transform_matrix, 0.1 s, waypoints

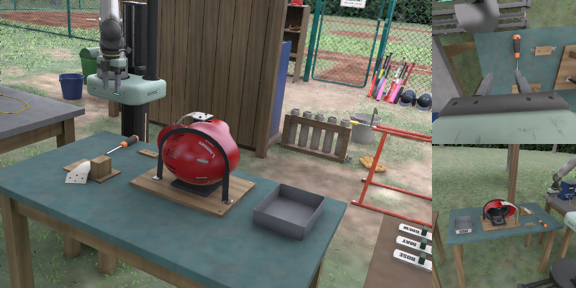R 301 234 242, 0 0 -100, -2 100 0, 48. Base. Camera 1493 1333 656, -83 -42 -37, -48 87 8
matrix: -1.000 -0.017 0.002 0.301 -0.017 1.000 -0.002 0.234 -0.002 -0.002 -1.000 0.242; gripper: 0.048
base: 0.000 0.000 0.000

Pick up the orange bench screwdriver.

matrix: -1.000 0.000 0.000 0.278 0.000 1.000 0.000 0.260 0.000 0.000 -1.000 0.165
base: 0.000 0.001 0.000
